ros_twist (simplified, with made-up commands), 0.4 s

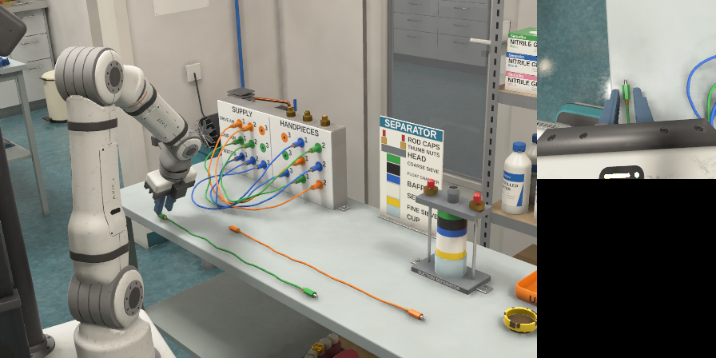R 292 352 34, -12 48 -87, 97 25 0, 19. Base. Camera -160 -1192 722, 40 84 -37, 89 -45 -6

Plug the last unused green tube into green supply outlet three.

twist: {linear: {x: 0.001, y: 0.003, z: -0.040}, angular: {x: 0.00, y: 0.00, z: 0.00}}
gripper: {position: 0.019}
cmd_vel: {linear: {x: 0.000, y: 0.000}, angular: {z: 0.000}}
